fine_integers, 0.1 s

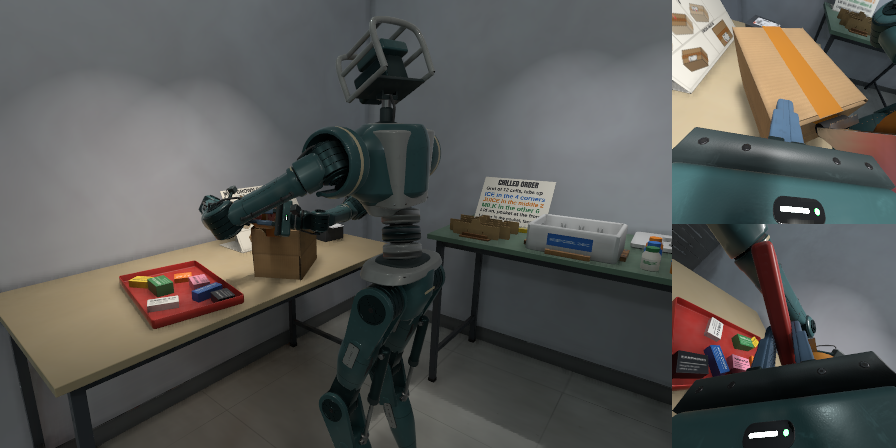R 364 225 282, 73 68 10, 17 -32 93, 22. L 527 74 207, -1 -90 -43, -100 2 -1, 0. Base. Camera -594 1007 552, 61 -76 -24, -78 -62 0
36441,22539,28247,10610,15794,20498,2168,52705,7417,20746,15121,-15518,9647,0,0,0,0

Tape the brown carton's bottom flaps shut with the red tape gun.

36942,21911,27260,10406,15969,20259,48,52531,7436,19593,15328,-15666,9344,36,18,16,4
